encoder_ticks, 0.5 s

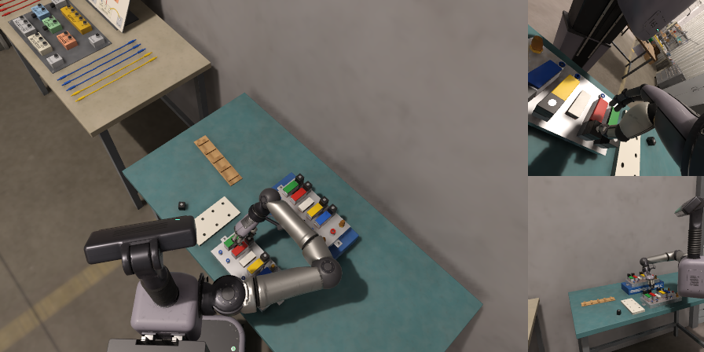R joints 98 81 77 120 -54 -83 -86, 320 -196 969, -3 -1 -100, -53 85 1, 34, tips 12 16 104, 20 62 106, 5 62 105, -8 33 55. Torso joints 793. Base. Camera -231 -223 2323, 51 -2 -86, 2 -100 4
3163,2964,2927,3413,1437,1103,1072,34,12,16,104,20,62,106,5,62,105,-8,33,55,793,0,0,2048

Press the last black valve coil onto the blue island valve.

3090,2665,2967,3288,1375,1360,1367,34,12,16,104,20,62,106,5,62,105,-8,33,56,793,0,0,2048
